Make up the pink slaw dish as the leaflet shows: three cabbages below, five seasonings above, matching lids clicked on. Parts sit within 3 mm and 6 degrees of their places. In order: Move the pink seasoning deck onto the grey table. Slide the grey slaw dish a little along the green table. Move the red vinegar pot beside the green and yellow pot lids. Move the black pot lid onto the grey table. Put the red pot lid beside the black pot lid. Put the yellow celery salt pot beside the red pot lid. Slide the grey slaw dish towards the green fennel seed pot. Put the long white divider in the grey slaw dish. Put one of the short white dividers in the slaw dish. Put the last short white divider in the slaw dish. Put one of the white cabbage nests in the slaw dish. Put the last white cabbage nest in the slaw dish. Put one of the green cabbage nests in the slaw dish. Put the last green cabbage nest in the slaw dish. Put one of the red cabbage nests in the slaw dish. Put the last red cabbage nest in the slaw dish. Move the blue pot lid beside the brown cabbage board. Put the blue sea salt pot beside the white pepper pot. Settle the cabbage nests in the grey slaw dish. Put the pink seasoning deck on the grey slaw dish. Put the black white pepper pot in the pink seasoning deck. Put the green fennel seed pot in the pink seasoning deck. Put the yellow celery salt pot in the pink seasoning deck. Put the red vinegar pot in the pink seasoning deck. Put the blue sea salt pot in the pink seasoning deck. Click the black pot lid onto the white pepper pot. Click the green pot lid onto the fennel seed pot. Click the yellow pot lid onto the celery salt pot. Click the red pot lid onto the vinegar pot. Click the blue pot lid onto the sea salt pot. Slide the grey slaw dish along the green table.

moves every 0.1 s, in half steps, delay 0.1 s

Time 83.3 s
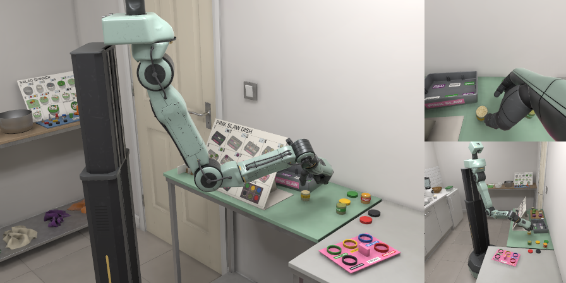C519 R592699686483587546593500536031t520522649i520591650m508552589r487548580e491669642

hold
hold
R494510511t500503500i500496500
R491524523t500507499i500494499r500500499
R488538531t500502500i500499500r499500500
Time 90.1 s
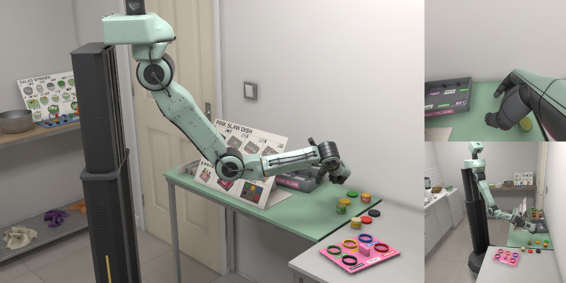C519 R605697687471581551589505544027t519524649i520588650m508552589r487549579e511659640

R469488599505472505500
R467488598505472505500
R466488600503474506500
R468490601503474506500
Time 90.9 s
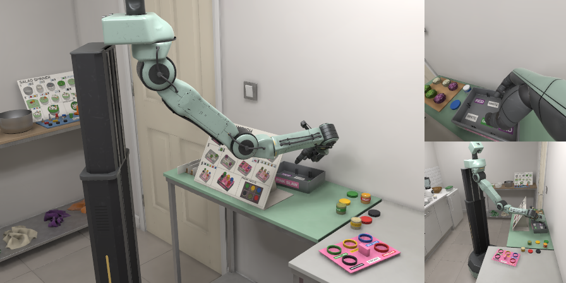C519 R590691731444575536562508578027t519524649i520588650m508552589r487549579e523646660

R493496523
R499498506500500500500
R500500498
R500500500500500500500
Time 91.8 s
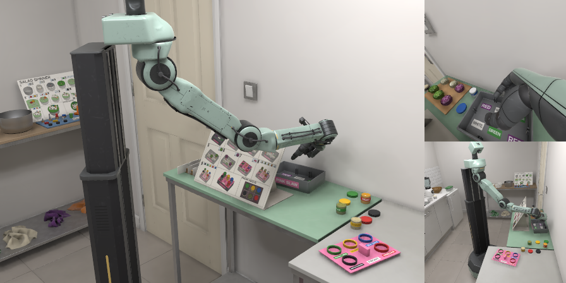C519 R588691738441574533557509582027t519524649i520588650m508552589r487549579e526642664

R500528500e500528500
R500540500e500540500
R500544500e500542500
R500542500e500540500
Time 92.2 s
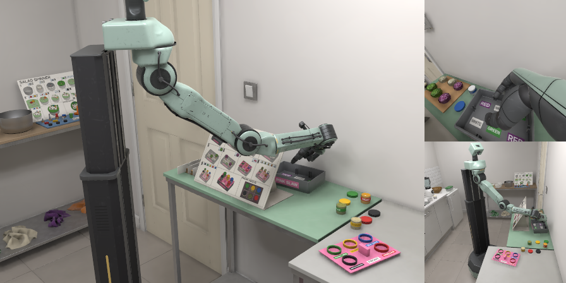C519 R588696738441574533557509582027t519524649i520588650m508552589r487549579e526647664

R500532500e500538500
R500514500e500522500
hold
hold
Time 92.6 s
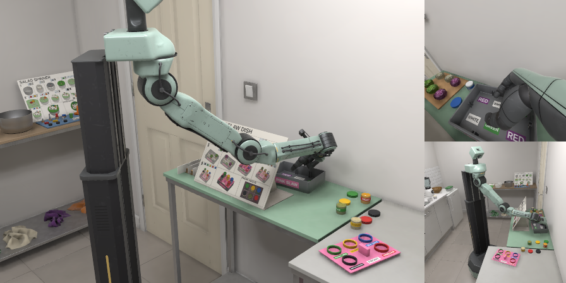C519 R588703738441574533557509582027t519524649i520588650m508552589r487549579e526654664

hold
hold
R500508500t500497500i500503500
R500516500t500493500i500506500
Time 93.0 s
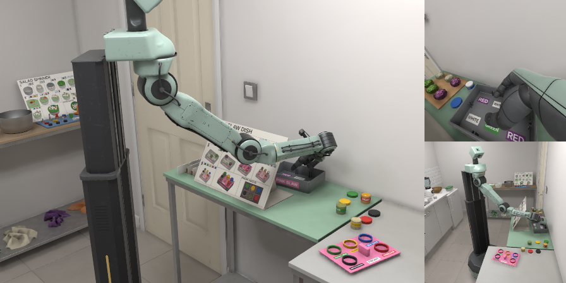C519 R588703738441574533557509582027t519524649i520588650m508552589r487549579e526654664

R498522498t500490500i500509500
R500526498t500489500i500511500m500500501
R500528500t500489500i500511500
R500526500t500489500i500511500
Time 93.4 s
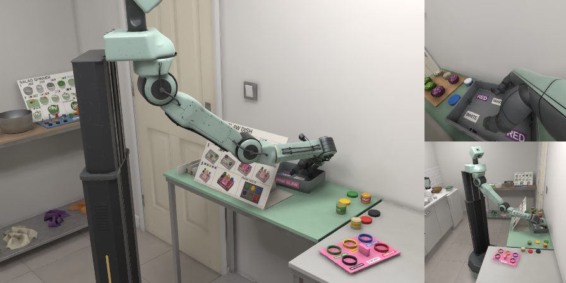C519 R587709737441574533557509582047t519511649i520602650m508552590r487549579e526653665

R500522500t500489500i500511500
R500518500t500489500i500511500
R500514500t500489500i500511500
R500510500t500489500i500510499
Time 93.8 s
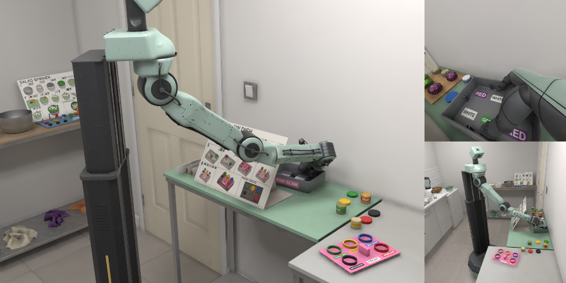C519 R587713737441574533557509582065t519499649i520615650m508552590r487549579e527652665

R500506500t500487498i500508498
R498506498t499485496i500508497
R498506498t499483495i500510497
R498506498t498482494i499512496
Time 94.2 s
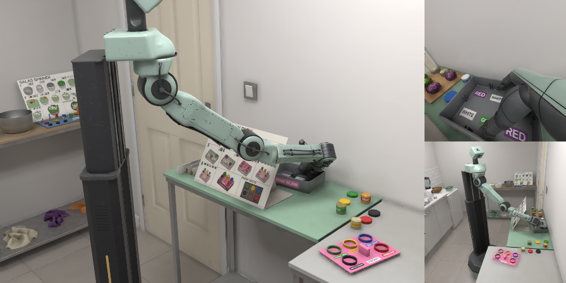C519 R588714738441574533557509582069t521496650i520617651m508552590r487549579e528651665

R498506498t497482494i499514495
R496508497t497481493i499516494
Rt496480493i498518493
Rt497480493i499519493
Rt496480494i498521492
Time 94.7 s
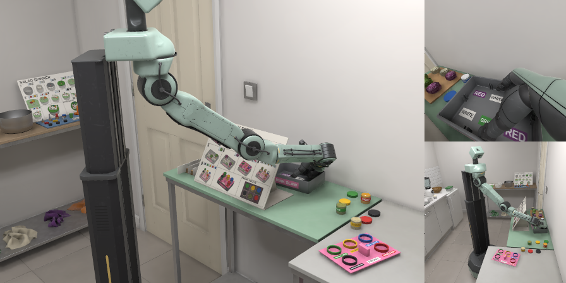C519 R588714738441574533557509582070t522496648i521616651m508552590r487549579e529650665

Rt499480494i498523491
R498508500t496481494i498524490
R498508500t497481494i498525489
Rt498481495i498527489
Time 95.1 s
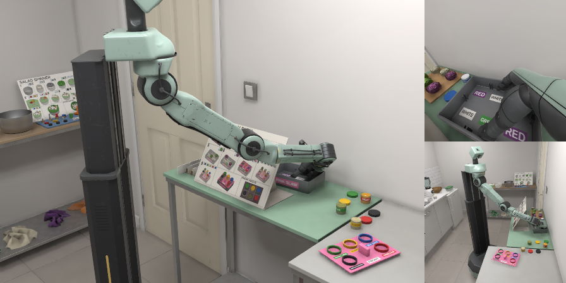C519 R588714737441574533557509582069t522496648i521617651m508552590r487549579e529650665

Ri497527488
Rt497480494i497528487
Rt495480494i497529487
Rt496479493i497530486
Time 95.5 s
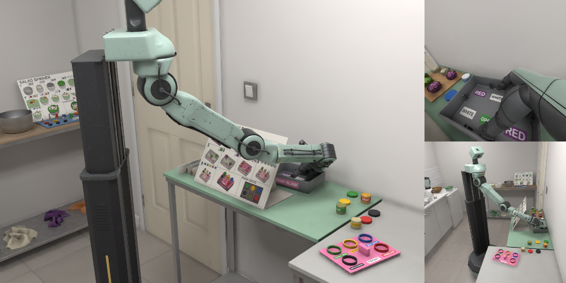C519 R588714737441574532556509582068t522498649i520619650m508552590r487549579e529650665

Rt498478493i498531485
Rt498477493
Rt499476493i498531484
Rt500477493i498532483
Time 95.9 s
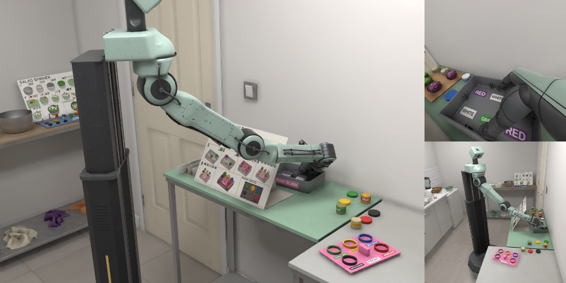C519 R587714737441574532556509582068t522499649i520619650m508552590r487549579e529650665

Rt499477493i498533483
Rt499476493
R502506498500504500500t501476493i498534482
R508504489500510500500
R515504478502516498500t500475492i498534481
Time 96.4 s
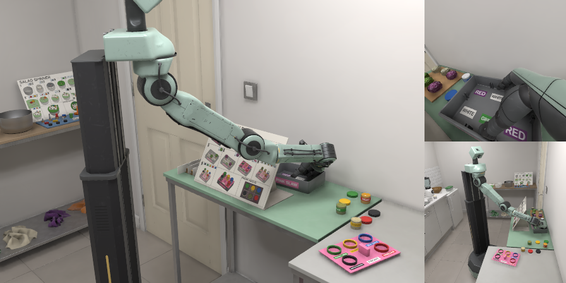C519 R588714737441574532557510582068t523500649i520620650m508552590r487549579e529650665

R518502468502522498500t501473492i498534481
R521502466502526500500
R518502470502526500500t498472492
R516502474500526498500t498470492i498533481
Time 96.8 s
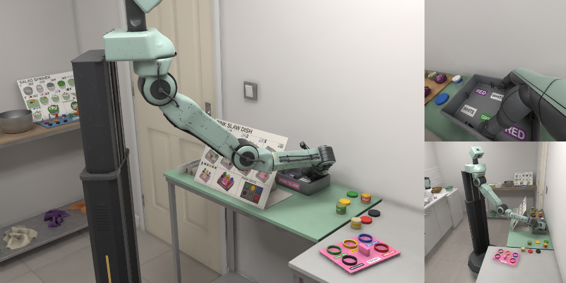C519 R592714731447574542569509572066t525502650i519623649m508552590r487549579e523658660

R515502476500528498500t498469491
R514502474502528498500t499468490
R512502471502528498500t498467489i499533481
R512502471502528498500t498465488i499533481
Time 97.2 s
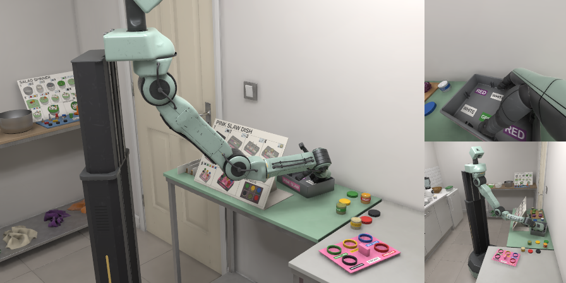C519 R595714726456574551582510557066t525502650i519623649m508552590r487549579e516666656

R512502471500526498500t498464488
R510502471500526498500t498463488
R508502473500526498500t498462487
R507502475500524498500t497461485
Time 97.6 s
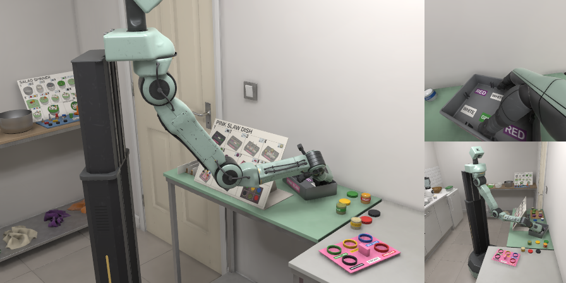C519 R598714720466574559591510540067t524501651i520622649m508552590r487549579e508672652

R507502481500518498500t496459483i499535480
R504502486500512498500t497457482
Rt497457482
hold
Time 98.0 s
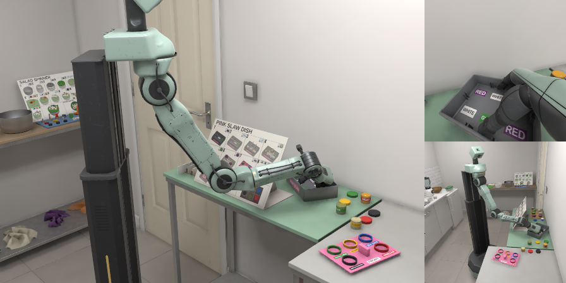C519 R599714717473574562595510530067t524501651i520621650m508552590r487549579e503675651

Rt496457482
Rt495457481
hold
Rt495457481
hold
hold
Rt494456480
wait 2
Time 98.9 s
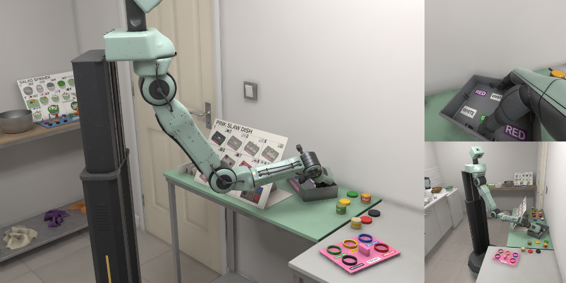C519 R599714717473574562595510529067t523501651i520621650m508552590r487549579e503676651

Rt494455479
hold
Rt493454478
Ri498536479
Rt494453478
Rt494453477
Rt495453477
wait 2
Rt499453478
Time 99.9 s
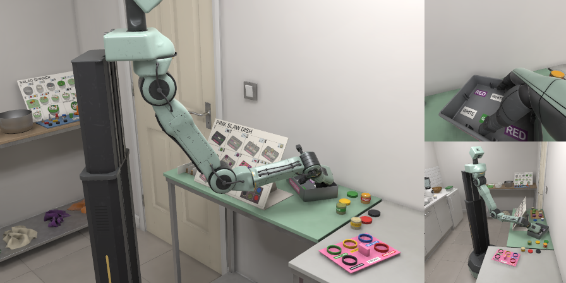C519 R599714717474574562595509529067t522501651i519620650m508552590r487549579e502676651

Ri499537479
Rt497453478i499537479
Rt496454478
hold
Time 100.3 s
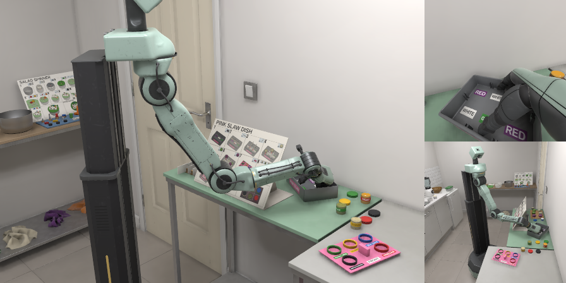C519 R599714717473574562595509529067t523500651i520620650m508552590r487549579e503676651

hold
Rt498454479
Rt497454479
Rt498454479
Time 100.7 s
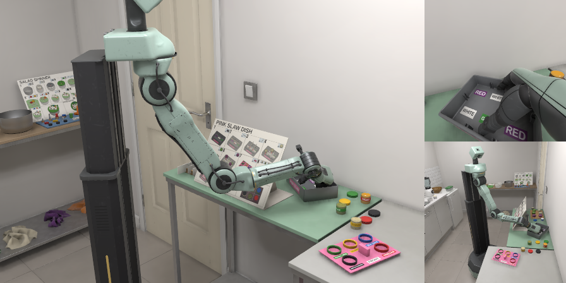C519 R599714717474574562595509529067t523500651i520620650m508552590r487549579e502676651

Rt496455479
R500504500t496454478
hold
Rt495454478i499537479
hold
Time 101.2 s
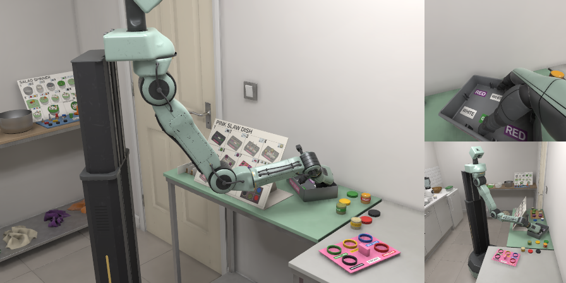C519 R599714717474574562595509529067t523500651i520620650m508552590r487549579e502676651

hold
R499504490500506500500t495455479i500538479
R501502478500514498500
R503502466498522498500
R501502460500526498500t494456479i498538479
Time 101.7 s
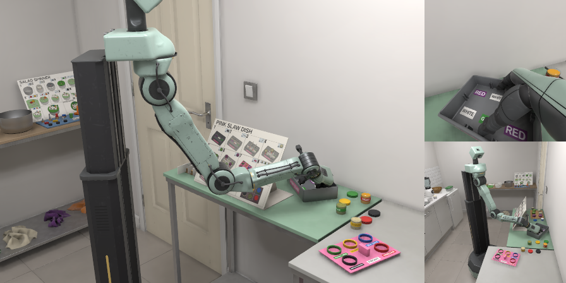C519 R600714715477574564597510524068t523499651i520620650m508552590r487549579e500677650

R500502456500528498500t494455479
R498502453498528498500
R494502451498526498500t495455478
R491502450500526498500t495455478
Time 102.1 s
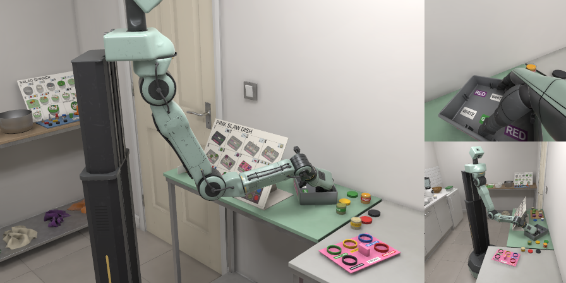C519 R600714706490574567599510504068t522499651i520619650m508552590r487549579e492681647

R489502450500524498500t496455478
R486504452498520498500i499538479
R484504453498518498500t497455478
R482502453498516498500t500455479
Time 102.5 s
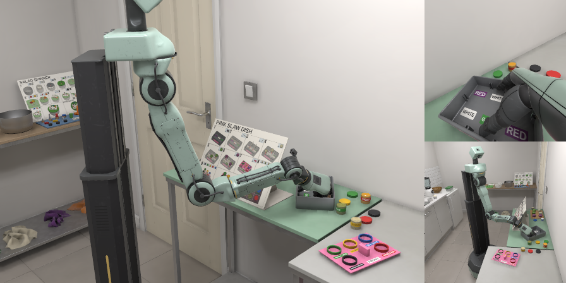C519 R598714695502574568599510487067t521499651i520619650m508552590r487549579e482685644

R480502453498514498500t498456479
R478502453498512500500
R478502455498508500500
R478502455500506500500
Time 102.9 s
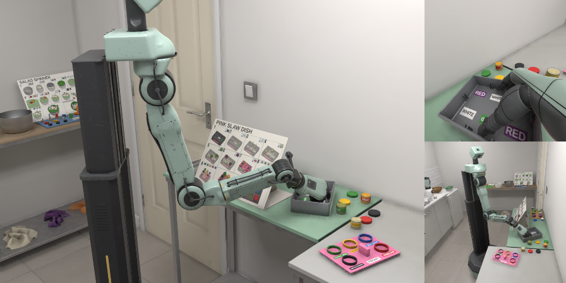C519 R594714685510574567597509476068t523499651i520618650m508552590r487549579e474687642

R478502455500506500500t498456479
R480502455t497456480
R482502455498498500500
R488502456498494500500t498456480
